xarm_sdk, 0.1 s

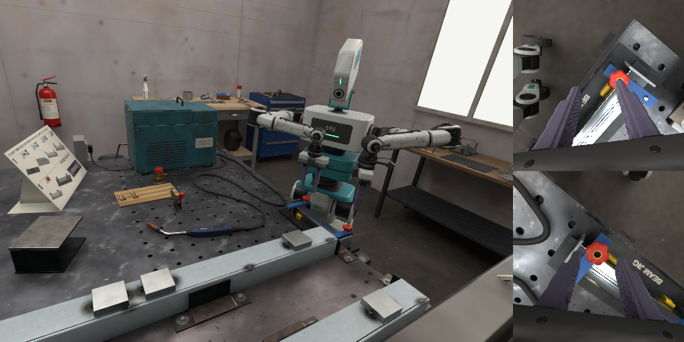R 325 0 139, 1 1 -100, -3 100 1, 48. L 412 235 176, -1 0 -100, 96 29 0, 48. Base. Camera 1529 366 719, -81 -44 -39, -51 85 10
right.set_servo_cartesian([324.9, 0.1, 139.2, 179.6, 0.3, -178.4])
right.set_gripper_position(321)
left.set_servo_cartesian([412.0, 234.5, 176.0, -179.7, -0.3, 106.7])
left.set_gripper_position(318)
base.move(0.0, 0.0, 0.0)

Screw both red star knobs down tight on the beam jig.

right.set_servo_cartesian([324.7, -0.2, 139.1, 179.6, 0.3, -178.4])
left.set_servo_cartesian([420.3, 233.7, 167.5, -179.7, -0.3, 123.7])
